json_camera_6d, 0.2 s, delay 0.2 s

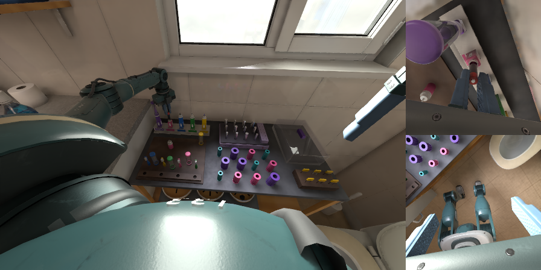R 267 17 172, 0 69 73, 85 39 -36, 110. L -202 -133 775, 0 68 73, 69 -52 49, 13. Base. Head 32 47. Camera 605, 0 -68 -73
{"right": {"position": [0.267, 0.017, 0.172], "rotation": [0.529, -0.618, 0.581, 0.848, 0.386, -0.363], "gripper": 0.110}, "left": {"position": [-0.202, -0.133, 0.775], "rotation": [-0.719, -0.508, 0.474, 0.695, -0.524, 0.493], "gripper": 0.013}, "base": [0.000, 0.000, 0.000], "head": [0.558, 0.816]}

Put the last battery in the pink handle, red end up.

{"right": {"position": [0.267, 0.017, 0.172], "rotation": [0.529, -0.618, 0.581, 0.848, 0.386, -0.362], "gripper": 0.110}, "left": {"position": [-0.203, -0.128, 0.781], "rotation": [-0.718, -0.507, 0.476, 0.696, -0.524, 0.492], "gripper": 0.009}, "base": [0.000, 0.000, 0.000], "head": [0.557, 0.816]}
